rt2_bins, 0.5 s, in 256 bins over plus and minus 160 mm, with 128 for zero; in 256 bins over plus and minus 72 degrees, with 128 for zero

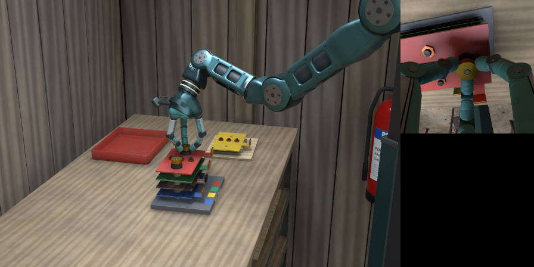R 323 -477 981, 0 0 -100, -99 -15 0, 23, tips 0 -20 151, 17 10 152, -17 10 151. Base. Camera 1003 840 1555, -45 -82 -34, -87 49 0

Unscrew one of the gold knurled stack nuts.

0 128 128 128 128 128 127 212 128 118 132 143 136 136 115 135 135 128 128 128
